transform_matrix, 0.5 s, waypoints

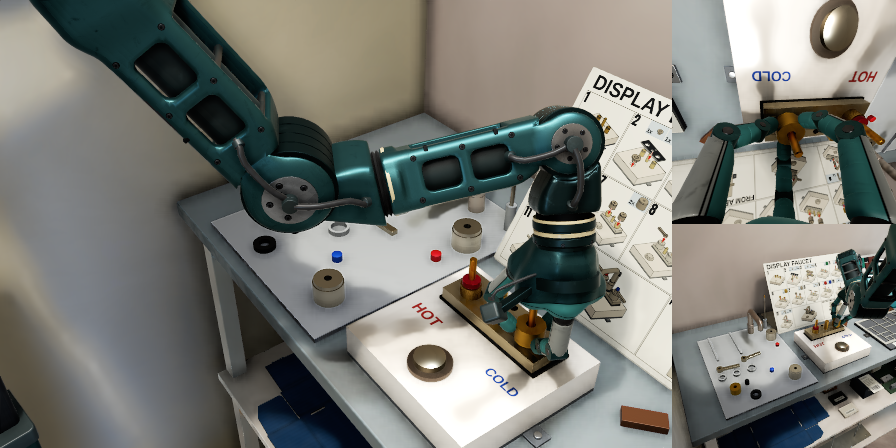R 426 -288 87, 15 20 -97, 58 78 25, 28, tips 0 -16 152, 24 14 152, -19 11 152. Base. Camera -131 -602 693, 52 61 -59, 74 -67 -4
matrix: -0.803 0.577 0.146 0.426 0.596 0.778 0.198 -0.288 0.001 0.246 -0.969 0.087; gripper: 0.028; thumb: 0.000 -0.016 0.152; index: 0.024 0.014 0.152; middle: -0.019 0.011 0.152
base: 0.000 0.000 0.000

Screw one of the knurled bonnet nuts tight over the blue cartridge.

matrix: -0.659 0.729 0.186 0.427 0.752 0.638 0.166 -0.286 0.003 0.250 -0.968 0.088; gripper: 0.013; thumb: 0.000 0.006 0.138; index: -0.008 -0.004 0.132; middle: 0.014 -0.006 0.130
